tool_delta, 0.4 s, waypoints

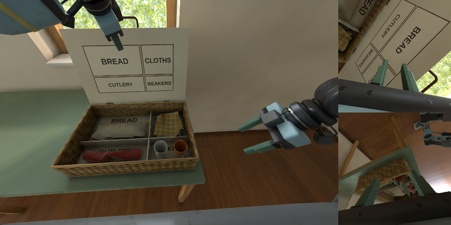R 246 317 192, -47 88 9, -21 -1 -98, 72. L -183 110 453, -9 80 60, -50 -55 67, 30. Base. Head -3 46. Camera 531, 0 72 70, 100 0 0

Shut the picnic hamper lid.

L442606496481492547500 B500500500 E501499
